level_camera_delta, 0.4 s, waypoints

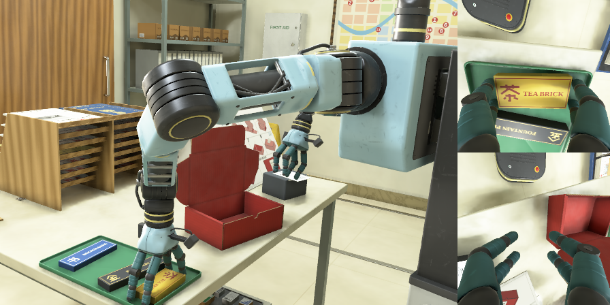R 199 381 1358, -27 93 -25, -67 -37 -64, 46, tips 19 -31 131, 19 31 131, -19 31 131, -19 -31 131. L -125 497 864, 0 100 0, -46 0 -89, 112, tips 18 66 131, 19 -66 131, -19 -66 131, -19 66 131. Base. Camera 516, 1 23 97, 100 -5 0

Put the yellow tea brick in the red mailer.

R501501500500500500500t500499500i500500500m500500500r500500500 L500500500500500500484t500493502i500509502m500510502r500490502 B500500500
